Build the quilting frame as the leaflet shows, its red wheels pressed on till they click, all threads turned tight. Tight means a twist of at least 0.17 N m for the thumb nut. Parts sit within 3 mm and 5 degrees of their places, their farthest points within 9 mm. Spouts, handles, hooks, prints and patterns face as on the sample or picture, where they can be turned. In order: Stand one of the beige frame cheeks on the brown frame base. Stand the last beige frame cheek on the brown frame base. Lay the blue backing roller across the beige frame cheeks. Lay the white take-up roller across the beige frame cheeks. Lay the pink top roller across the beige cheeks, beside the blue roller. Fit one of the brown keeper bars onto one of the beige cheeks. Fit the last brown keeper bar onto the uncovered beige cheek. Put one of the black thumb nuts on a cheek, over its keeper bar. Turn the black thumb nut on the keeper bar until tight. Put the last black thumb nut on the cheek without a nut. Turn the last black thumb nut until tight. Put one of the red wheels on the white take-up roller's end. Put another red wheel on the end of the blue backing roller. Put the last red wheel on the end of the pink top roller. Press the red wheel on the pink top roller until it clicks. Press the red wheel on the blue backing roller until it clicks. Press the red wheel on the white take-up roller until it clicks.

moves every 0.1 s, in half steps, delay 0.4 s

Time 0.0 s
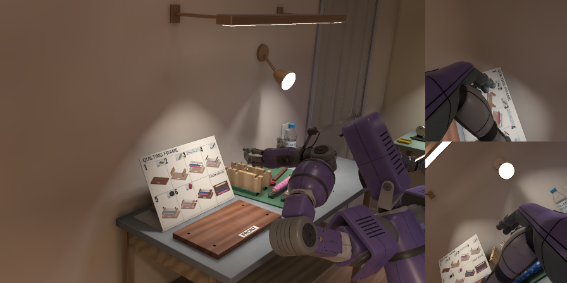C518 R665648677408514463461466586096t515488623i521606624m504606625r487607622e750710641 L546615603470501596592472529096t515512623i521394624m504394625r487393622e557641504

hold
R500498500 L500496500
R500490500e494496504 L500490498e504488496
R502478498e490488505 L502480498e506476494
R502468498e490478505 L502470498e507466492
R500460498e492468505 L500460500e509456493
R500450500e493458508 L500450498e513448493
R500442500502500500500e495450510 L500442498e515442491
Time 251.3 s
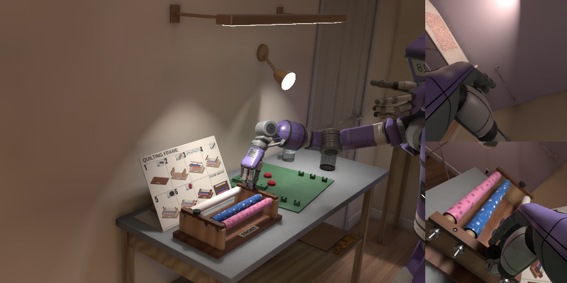C518 R546673660500600501427501431019t515530624i524565625m506565624r490541564e629643703 L607556536402501519518472594096t515512623i521394624m504394625r487393622e714567508

R498498500500528500500
Rt502512497m500496499r500501497
Rt502511497i499495499
R500498500500500500500r500501498
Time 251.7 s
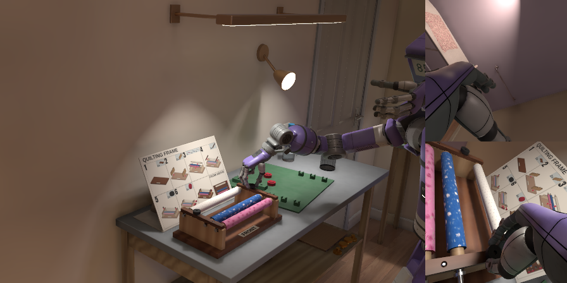C518 R546673660500600500400500491018t515530624i524564625m506564624r490541560e631646702 L606556536402500519518472594096t515512623i521394624m504394625r487393622e714567508

Rt501510497m500497499r500501499
Rt501508498i499495499
Rt501507498i499496499m500498499r500501499
Rt501505499i499497499
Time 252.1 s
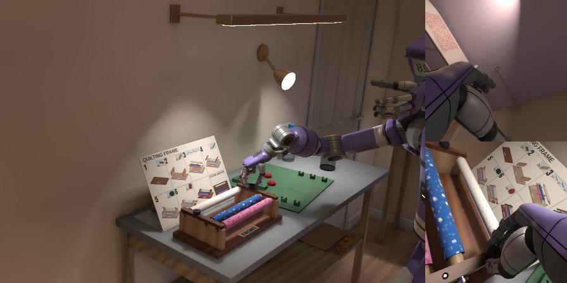C518 R546673660500600500400500498019t515530624i524564625m506564625r490542557e630646701 L606556536402500519518472594096t515512623i521394624m504394625r487393622e714567508

R500500500t500502500i500499500m500499500
Rt500499500i500501500m500501500r500499501
Ri500501500
Rt500499500i500502500m500502500
Rt500498500i500502500m500503500
Rt500498500i500502500
Rm500501500
R500500500500498500500t500498500i500501500r500499504
R500500500500480500500r500499505
R500500502500454500500m500501500r500499506
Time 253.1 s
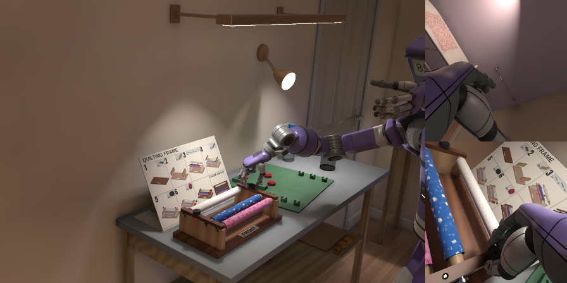C518 R546673660500600500400500499026t515527624i524568626m506568625r490542556e630646701 L606556536402501519518472594096t515512623i521394624m504394625r487393622e714567508

R500502502500424500500r500499505
R500500502500402500500r500499504
R498498500500392500500
R498498500498388500500t500501500i499498500m500499500
R498500498498400500500t500504500i499496500m500496500r500500501
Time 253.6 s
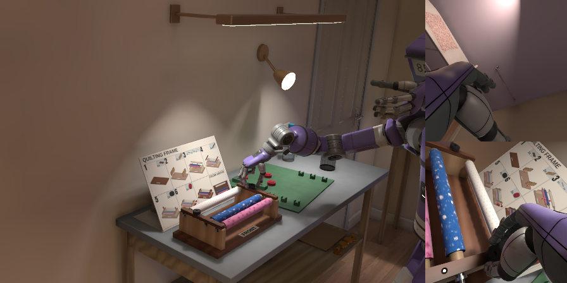C518 R546673660500600500403500477028t515525624i524568626m506568625r490541562e631645704 L606556536402501519518472594096t515512623i521394624m504394625r487393622e714567508

R500500498500424502500i500496500
R500500500500468502500m500499500
R500500500500520500500t501507498i500497499m500499499r500501498
R500500502502566500500t501512496i499495498m500496498r500500497
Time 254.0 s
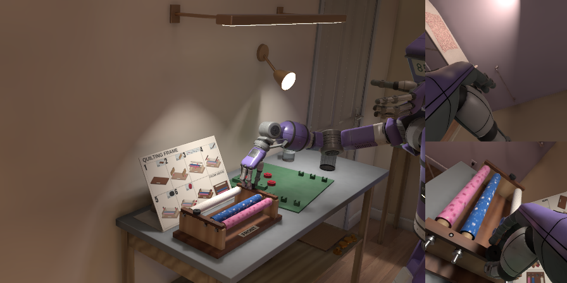C518 R546673660500600500445500417027t515526624i524567626m506568625r490540565e625638698 L606556536402501519518472594096t515512623i521394624m504394625r487393622e714567508

R502500500502594500500t501512497r500500497
R502500500500608500500t501511497i499494498r500500497e540548531
R500498498498612500500r500500497
R498498500498602502500t501511497i499493498m500495498r500500497
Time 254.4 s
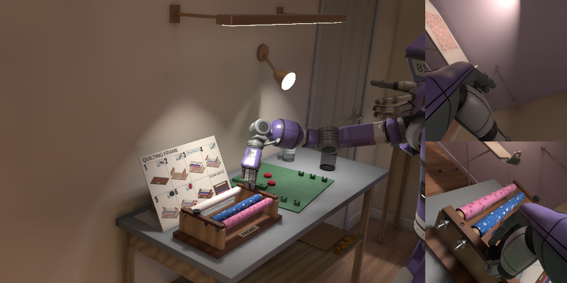C518 R546673660500600500454500411020t515529624i524564625m506565624r490540565e626639699 L606556536402501519518472594096t515512623i521394624m504394625r487393622e714567508

R498498500500582502500r500500497
R498498500500556500500t501512497r500501497
R498498500500526500500
hold
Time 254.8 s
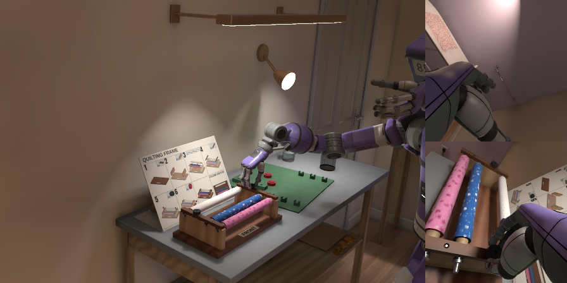C518 R546673660500600500406500467019t515530624i524564625m506565624r490540561e631647702 L606556536402500519518472594096t515512623i521394624m504394625r487393622e714567508

Rm500495499r500501498
hold
Rt501506498i499497499m500498499r500501500
Rt500501500i500501500m500500499r500499501
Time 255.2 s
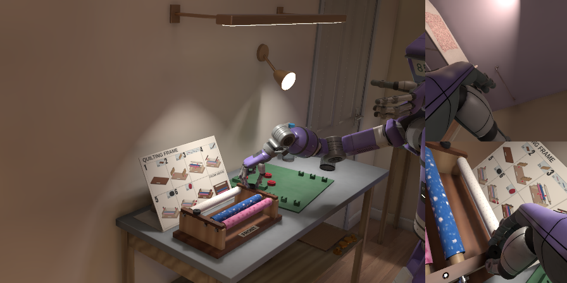C518 R546673660500600500400500499019t515530624i524563625m506564624r490541558e631648700 L606556536402501519518472594096t515512623i521394624m504394625r487393622e714567508

Rt500499500m500501500
Rt500499500i500502500m500502500r500499501
Rt500499500i500502500m500503500
Rt500499500i500502500m500502500
Rm500499500
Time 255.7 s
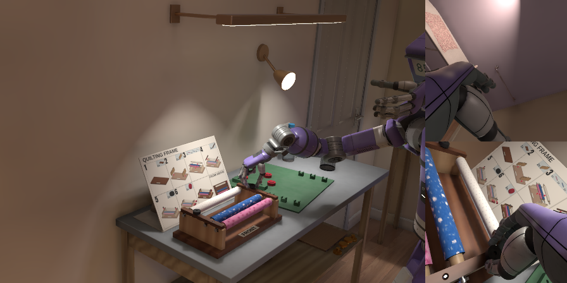C518 R546673660500600500400500499022t515528624i524564625m506565624r490541557e630648700 L606556536402500519518472594096t515512623i521394624m504394625r487393622e714567508

Rm500499500
R500500500500486500500
R500500500500464500500
R502502502500436500500t500499500i500501500r500500502
R502502502500408498500
R500500502500390500500m500501500r500500503
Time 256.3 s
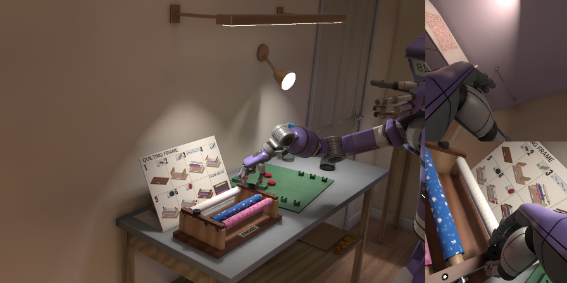C518 R546673660500600500400500498025t515526624i524566625m506566624r490541558e631647700 L606556536402501519518472594096t515512623i521394624m504394625r487393622e714567508

R498498500498386500500i500501500m500501501r500499503
R498498500498394502500t500504500i500497500m500502501r500499506
R498498498500416502500t501505499i500499500m500499500
R500498498500454502500t500501500m500499500
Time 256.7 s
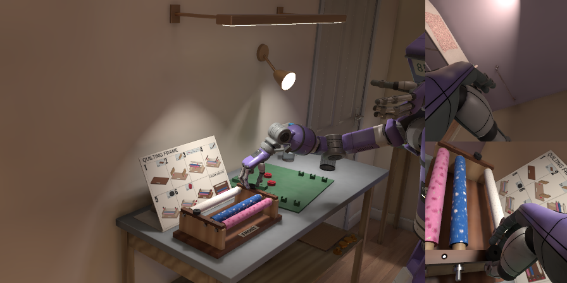C518 R546673660501600501419501442026t515526624i524567625m506567624r490541560e630644703 L607556536402501519518472594096t515512623i521394624m504394625r487393622e714567508

R502500500500504500500t500501500
R502500502500552500500t500506499i499498500m500498500r500500499
R502502502502588500500t501513497i499495499m500496498r500500497
R500500498500606500500t502514496i499494499m500495498
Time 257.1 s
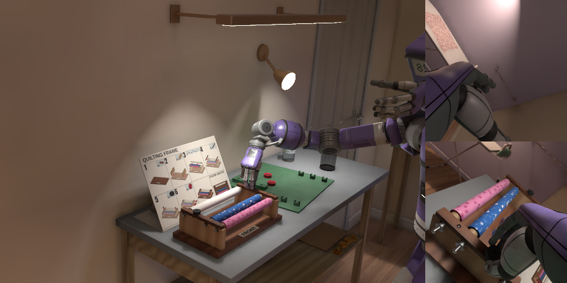C518 R545673660500600500463500407023t515528624i524566625m506567625r490540565e623636694 L606556536402501519518472594096t515512623i521394624m504394625r487393622e714567508

R500500498498610500500t502511497r500500497
R500500498498608500500t502512497i499493498m500495499r500500497
R498498498498588500500i499492498
R498498498500566500500r500500497
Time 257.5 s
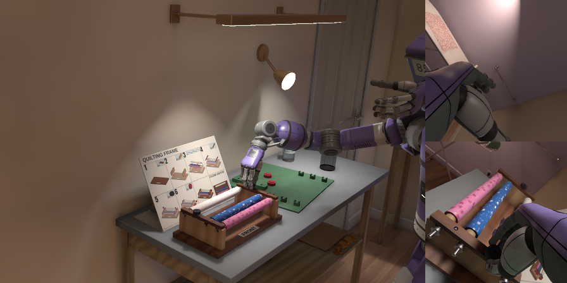C518 R546673661500600501430500429019t514531624i523566625m506565624r490540564e630643703 L606556536402501519518472594096t515512623i521394624m504394625r487393622e714567508

R498500500500534500500
Rt502511497i499494499m500497499r500501497
Rt502510497i499495499
Rt502509497m500498499
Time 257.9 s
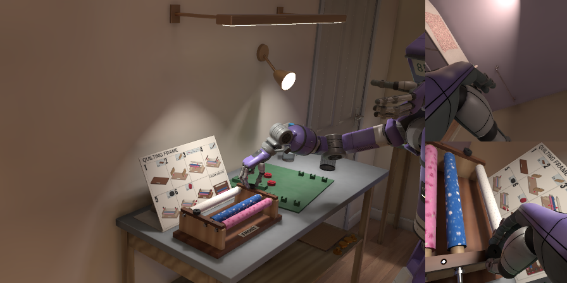C518 R546673660500600499401500490019t514531624i524565625m506564625r490540560e631647701 L606556536402501519518472594096t515512623i521394624m504394625r487393622e714567508

R500500500t501506498i500497499m500499499
Rt500502500i500499500m500499500
Rt500499500i500501500m500501500r500500501
Rt500499500i500502500m500501500
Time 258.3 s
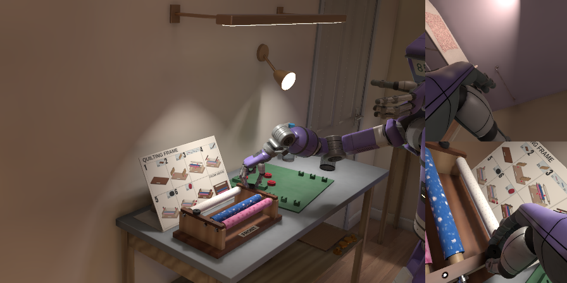C518 R546673660500600500400500499019t515530624i523565625m506564625r490541557e631647701 L607556536402500519518472594096t515512623i521394624m504394625r487393622e714567508

Rt500499500i500502500m500502500
Rt500498500i500503500m500503500
Ri500502500m500502500
hold
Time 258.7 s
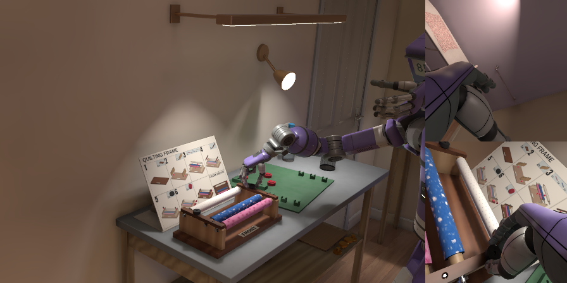C518 R546673660500600500400500499023t514528624i524567625m506566625r490541558e631647701 L606556536402501519518472594096t515512623i521394624m504394625r487393622e714567508

R500500500500494500500t500499500r500499502
R500500500500472500500t501499500m500501500r500499505
R500500502500446500500r500499506
R500500502500418500500m500501501r500500505
R500500500500398500500t500499500
R498498500500388500500
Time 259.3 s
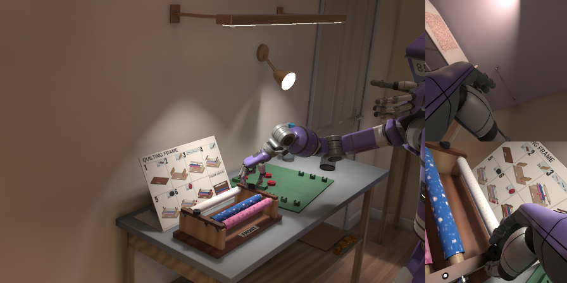C518 R546673660500600500400500495027t514526624i524569625m506568625r490540559e631647701 L606556536402501519518472594096t515512623i521394624m504394625r487393622e714567508

R498498500500390500500t500502500i500497500m500497500r500500501
R498498500498408502500t500502500i500499500m500498500
R500500498498432502500t501507499i500497499m500497499r500500499
R500500500500484500500t500503500i500497500m500497500r500500501
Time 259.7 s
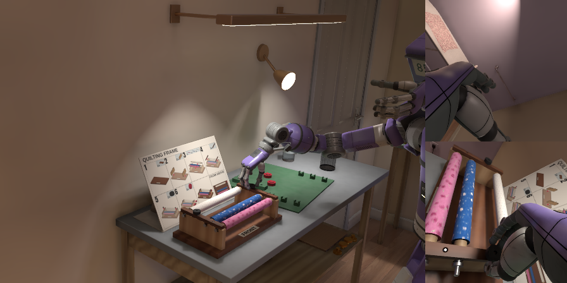C518 R546673660500600500420500439028t515525624i524569625m506569626r490540565e629642702 L607556536402500519518472594096t515512623i521394624m504394625r487393622e714567508

R500500500502534500500t500503499m500497499r500501500
R502500502502576500500t501508498i499496499m500496498r500501498
R502502500500600500500t501513496i499494498m500495498r500500497
R502500500500610500500r500500497
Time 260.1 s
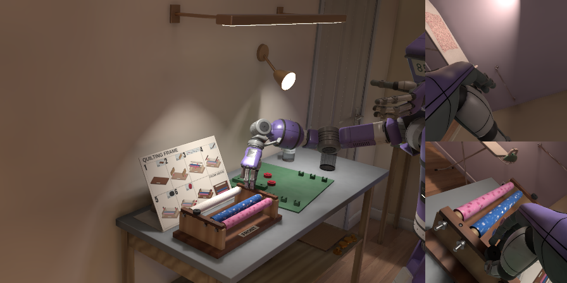C518 R546673660500600499466499406023t515528624i524566625m506566625r490540565e623635695 L606556536402501519518472594096t515512623i521394624m504394625r487393622e714567508

R500500498498612500500i499493498m499494498r500500497
R500500498498598502500t502511497r500500497
R498498500500576502500r500500497
R498498500500546500500t504511497r500500497
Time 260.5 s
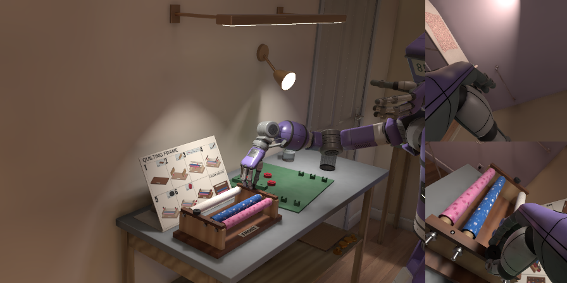C518 R546673660500600500422500438019t515530623i524565625m507564624r490541563e630643704 L606556536402501519518472594096t515512623i521394624m504394625r487393622e714567508

Rt504510498i499494499m500496499
Rt504507499i499495499m500498500r500501498
Rt505509498r500501498
hold
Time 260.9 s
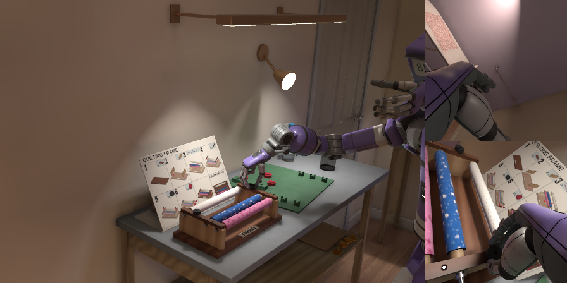C518 R546673660499600500400499495018t513530623i524564625m506563624r490541559e630646701 L606556536402501519518472594096t515512623i521394624m504394625r487393622e714567508

Rt502505499i499497499m500499499
Rt499500500i500499500m500500499r500499501
Rt500499500i500501500m500501500
Rt500498500i500502500m500502500
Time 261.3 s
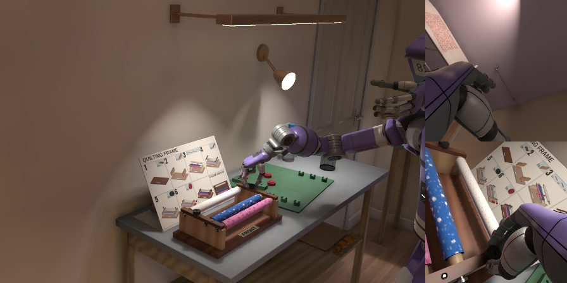C518 R546673660500600500400500499019t514530624i524564625m506563625r490542556e630646701 L606556536402501519518472594096t515512623i521394624m504394625r487393622e714567508

Rt501498500i500503500m500503500
Rt501498500i500503500m500503500
hold
Rm500502500r500500503
R502500500500488500500t501499500r500499505
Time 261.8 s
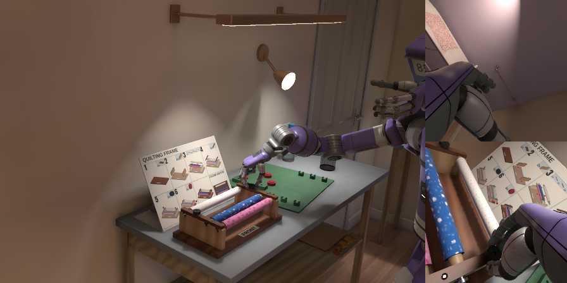C518 R545673660500600500400500499024t513527624i524566625m506565624r490541557e630646701 L606556536402501519518472594096t515512623i521394624m504394625r487393622e714567508

R502500500500466500500m500501501r500499506
R500500502500436500500t501499500r500500505
R500502502500410500500
R500500502500394500500m501500500
R498500500500390500500r500500501
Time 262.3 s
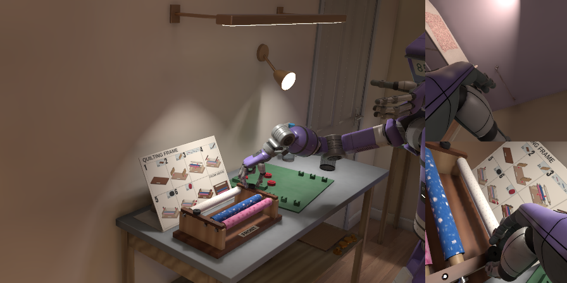C518 R546673660500600500400500493027t514526624i524568625m506568625r490540561e631646702 L606556536402501519518472594096t515512623i521394624m504394625r487393622e714567508

R498498500498394500500t501503501i500496500m500496500
R498498500498412502500t501504501
R500498498500448502500t501502500i500499500m500499500
R500500500502498500500t500505499i500497500m500497499
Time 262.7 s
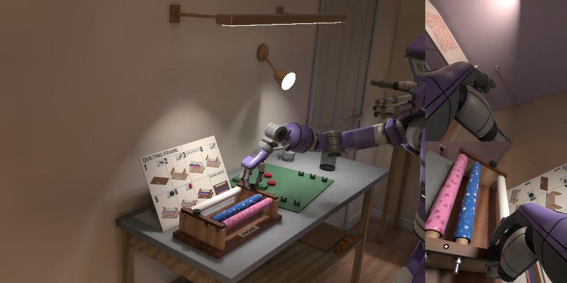C518 R546673660500600500424500435028t514525624i524568625m506568625r490540565e628641702 L607556536402501519518472594096t515512623i521394624m504394625r487393622e714567508

R500500502502548500500t500502500i500499500m500499500
R502502502500584500500t500503500
R502500500500604500500e543550541
R502500500500610500500
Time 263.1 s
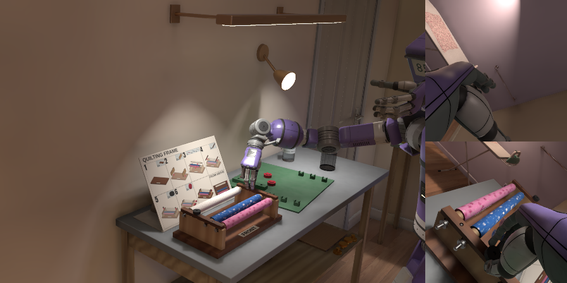C518 R546673660500600500465500406023t515527625i524565625m506565625r490540566e623636695 L606556536402501519518472594096t515512623i521394624m504394625r487393622e714567508

R500500498498608502500
R498498498498592502500t501503499i499498499m500498499
R498500500498568502500
R500500502500536500500m500497499
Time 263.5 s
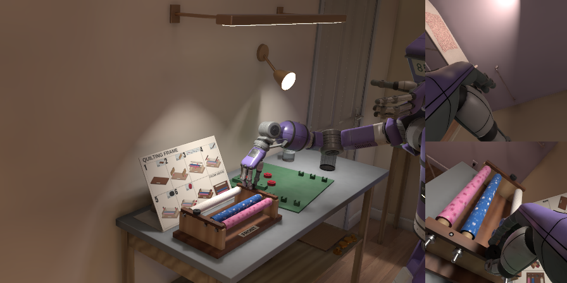C518 R546673660500600501418501442021t514529625i524565626m506565626r490540566e630644703 L607556536402501519518472594096t515512623i521394624m504394625r487393622e714567508

R500500500i500498500m500499500
hold
hold
Rt501500499i500502500m500504500
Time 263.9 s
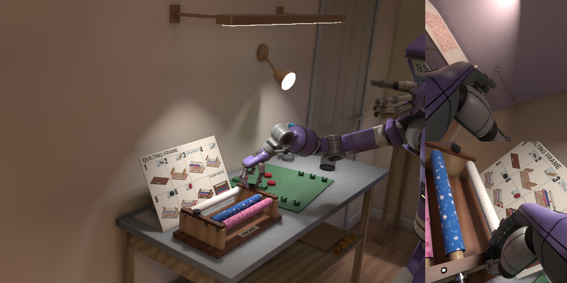C518 R546673660499600499400499496021t514528625i523565625m506564625r490540566e631647701 L606556536402500519518472594096t515512623i521394624m504394625r487393622e714567508

Rt502498499i500504500m500505500
Ri500504500
Rt501498500
R500500500500496500500
R500500500500482500500t499498501
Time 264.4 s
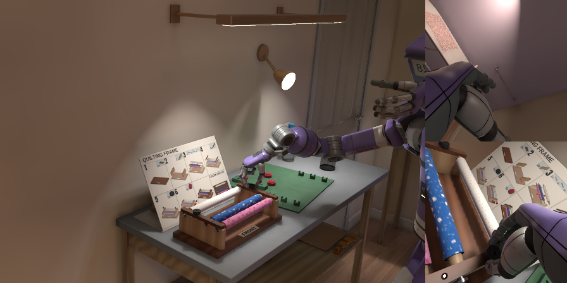C518 R546673660500600500400500498023t514528624i524565625m506566625r490540566e630647700 L606556536402501519518472594096t515512623i521394624m504394625r487393622e714567508

R500500500500462500500
R500502500500438500500
R500500500500420500500
R500500502500414500500
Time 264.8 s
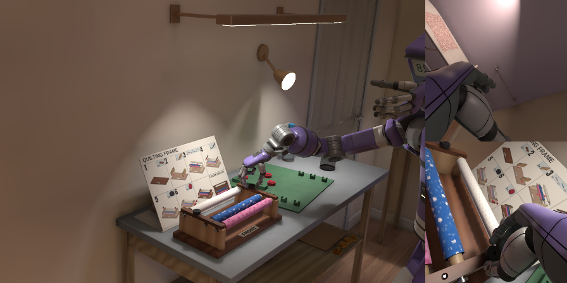C518 R546673660500600500400500496028t516526624i524569626m506569625r490540566e631647701 L606556536402501519518472594096t515512623i521394624m504394625r487393622e714567508

R498498502500414500500
R498500500500432500500
R500498498500450502500
R502500498500472500500
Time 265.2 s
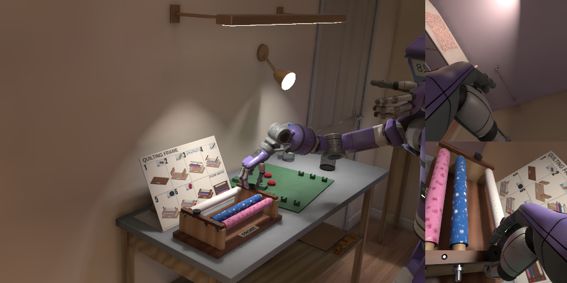C518 R546673660500600500412500452029t515524625i524569626m506569625r490540566e630644703 L606556536402501519518472594096t515512623i521394624m504394625r487393622e714567508

hold
R500500500500498500500
Rt500504500i500496500m500496500
Rt500506500i500494500m500495500
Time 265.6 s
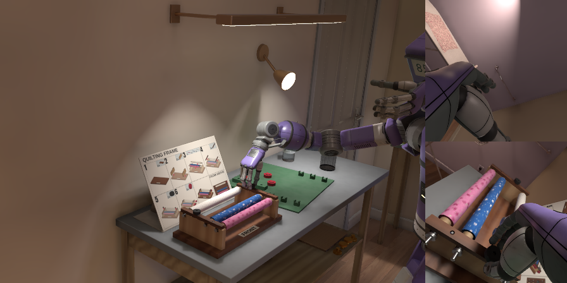C518 R546673660499600500441500419029t515524625i524569626m506569625r490540566e627640700 L606556536402501519518472594096t515512623i521394624m504394625r487393622e714567508

Rt500506500m500495500
Rt500501500i500495500m500495500
Rt501509497i499496498m500496498
Rt502523492i498490496m500490495r500500497
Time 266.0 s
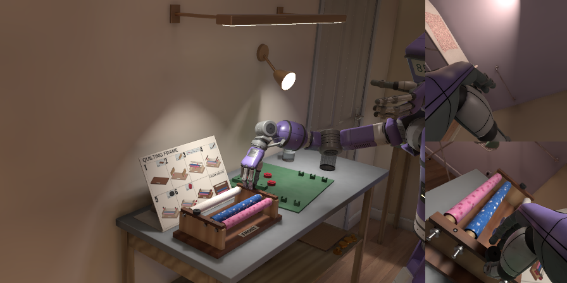C518 R546673660500600500443500418025t515526625i524567626m506567625r490540566e626640700 L606556536402501519518472594096t515512623i521394624m504394625r487393622e714567508

Rt504534485i497485494m499485492
Rt504535485i497483494m499485493r500500497
R500498500500506500500t504534485m499484493r500500497
R498498500500522500500i498482494
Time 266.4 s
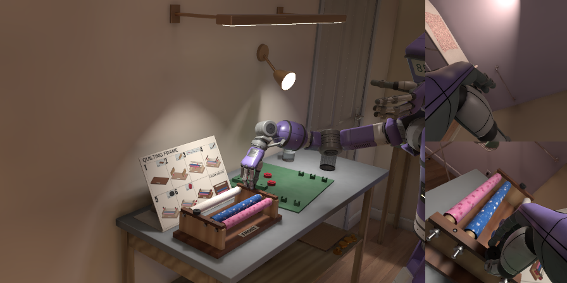C518 R546673660500600500443500418018t515530624i524563625m506563625r490540564e626640700 L606556536402501519518472594096t515512623i521394624m504394625r487393622e714567508

R498498500500540500500r500500497
R500500502500550500500t505532486i497483494r500501497
R500500502500552500500t505530487i496485494m500486493
R500500500500552500500t505528489i496486495m500487494r500501498
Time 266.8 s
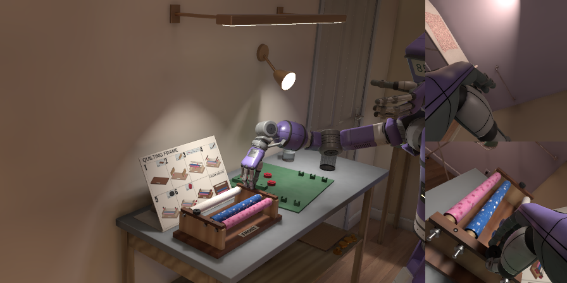C518 R546673660500600500438500422016t514531624i524562625m505563625r490540561e627641701 L606556536402501519518472594096t515512623i521394624m504394625r487393622e714567508

R498500500500552500500t505527490i497487495m500488495r500501498
R498500502500552500500t506526490
R498500502500548500500t507525490i497488495m500489495r500501499
R498500502500530500500t507524491i497488496
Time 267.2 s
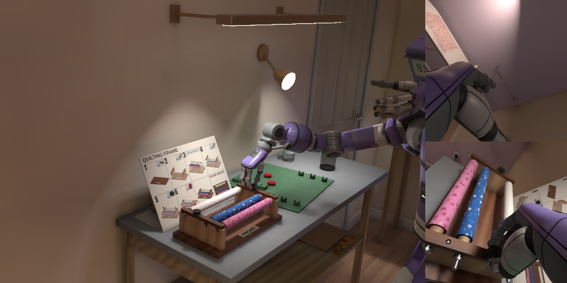C518 R546673660500600500414500449016t513531624i524562625m505563625r490541558e631644704 L607556536402500519518472594096t515512623i521394624m504394625r487393622e714567508

R498498502500512500500m500490496
Rt509526490m500489495
Rt509527490i498486495
Rt507519494i498490497m500492497
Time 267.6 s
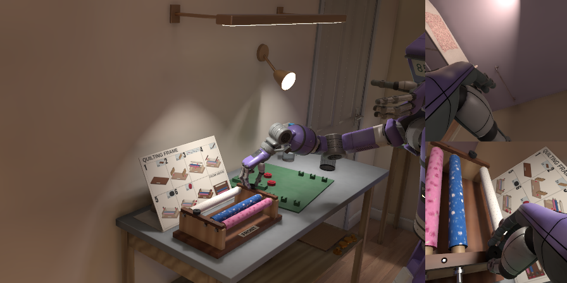C518 R546673660500600500403500476017t512530624i524562625m505563625r490542556e631646703 L607556536402500519518472594096t515512623i521394624m504394625r487393622e714567508

Rt502506499i499497499m500498499
R500500500t500499500i499501500m500501500
Rt500499500i500502500m500502500
Rt500499500i500502500m500502500
Rt500498500i500502500m500502500
Rt501494500i500505500m500506500r500499502
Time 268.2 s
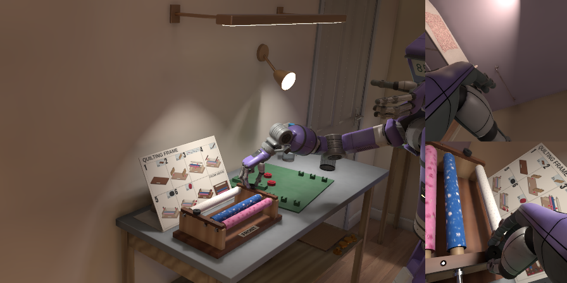C518 R546673660500600500403500478019t512529624i524563625m506563625r490543556e631646703 L606556536402500519518472594096t515512623i521394624m504394625r487393622e714567508

Rt502495500m500505500r500499505
Rt502497500r500498506
Rt502500500r500499506
Rr500499505
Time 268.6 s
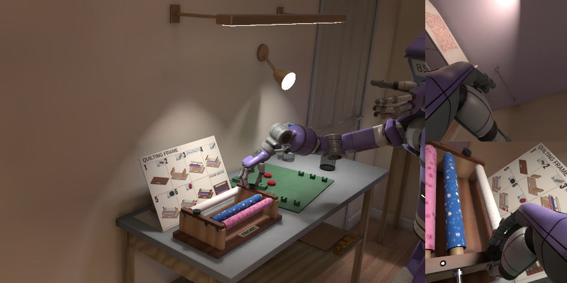C518 R546673660500600500403500478026t512526624i524567625m506567625r490542557e631646703 L606556536402501519518472594096t515512623i521394624m504394625r487393622e714567508

Rm501500500
Rt501500500
hold
hold
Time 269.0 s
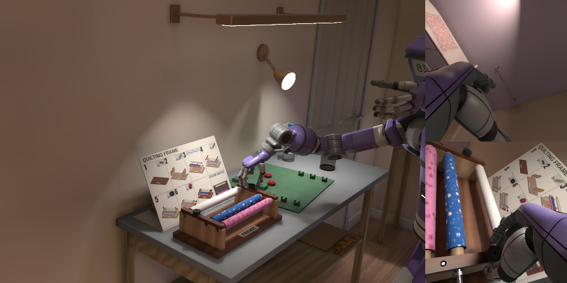C518 R546673660500600500403500478032t514523624i524570625m506570625r490540564e631646703 L606556536402501519518472594096t515512623i521394624m504394625r487393622e714567508

Rm500501500
Rt500505499i499497499m500498500
R500500500500496500500t500502500i500499500m500499500
R500500500500478500500t500506499i499497500m500498500
R500500502500454500500t501511498i499494499m499495499r500500497
R500500502500428500500t500498500i500501500m500500501r500500501
R498498502500412500500r500500501
R498498500498420500500t499494501i501503500
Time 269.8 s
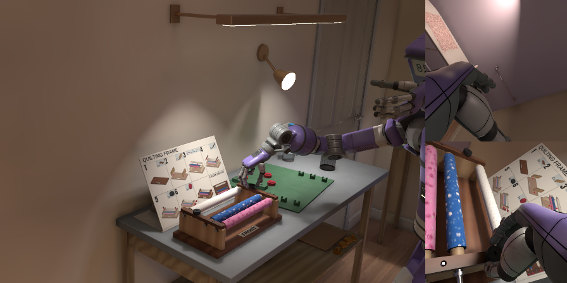C518 R546673660500600500403500475027t515526624i524568625m507569625r490540566e631646703 L606556536402501519518472594096t515512623i521394624m504394625r487393622e714567508

R500498498498440502500t500498501i500501500m500501500
R500500498500468502500
hold
hold
